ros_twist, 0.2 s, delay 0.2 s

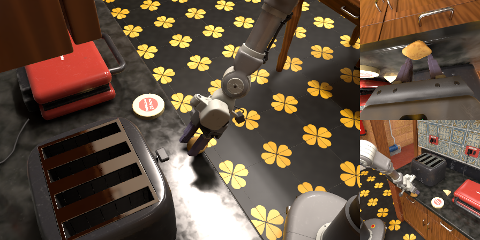R 590 117 25, 40 40 -82, -71 71 0, 40. Camera 436 650 758, 21 -63 -75, -95 -32 0

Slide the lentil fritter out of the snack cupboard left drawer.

twist: {linear: {x: 0.001, y: -0.002, z: 0.012}, angular: {x: 0.04, y: 0.01, z: -0.02}}
gripper: {position: 0.040}
